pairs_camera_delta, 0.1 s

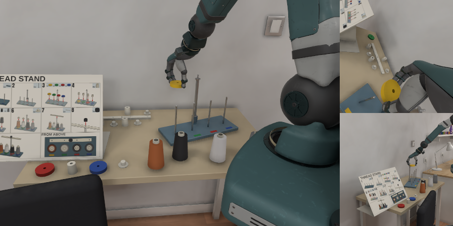R 27 -115 883, 6 87 49, -59 -37 72, 51, tips 15 12 124, 24 77 125, 6 77 125. Base. Camera 1309, 3 -90 -44

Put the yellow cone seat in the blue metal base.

position x=-1 y=+20 z=+10 grip=-15 thumb thumb_x=+1 thumb_y=+8 thumb_z=-1 index index_x=+0 index_y=-4 index_z=-1 middle middle_x=+0 middle_y=-5 middle_z=-1 | base forward=+0 left=+0 turn_left=+0.0
